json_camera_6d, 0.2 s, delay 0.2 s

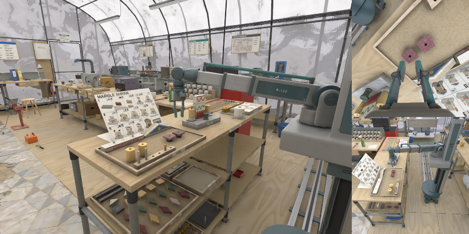R 17 -15 1074, 1 96 27, -98 7 -21, 25. Base. Camera 1294, 0 -96 -27
{"arm": {"position": [0.017, -0.015, 1.074], "rotation": [0.222, 0.264, -0.939, -0.975, 0.068, -0.211], "gripper": 0.025}, "base": [0.000, 0.000, 0.000]}

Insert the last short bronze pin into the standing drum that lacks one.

{"arm": {"position": [-0.014, 0.023, 0.988], "rotation": [0.568, 0.219, -0.794, -0.823, 0.154, -0.547], "gripper": 0.025}, "base": [0.000, 0.000, 0.000]}
